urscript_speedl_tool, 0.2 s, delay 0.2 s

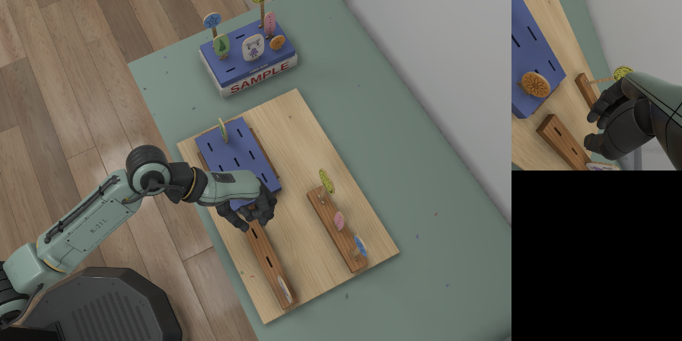R -49 928 260, 28 84 -46, 88 -4 47, 19, tips 19 37 149, 31 75 150, 8 75 150, -13 49 79. Camera 1846, -4 93 37, 100 4 0

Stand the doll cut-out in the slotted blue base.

speedl(in_tool([-0.209, 0.001, 0.058, -0.02, -0.01, -0.02]), a=5)
rq_move(213)
set_thumb([0.000, 0.000, 0.000])
set_index([0.000, 0.000, 0.000])
set_middle([0.000, 0.000, 0.000])
set_ring([0.000, 0.000, 0.000])
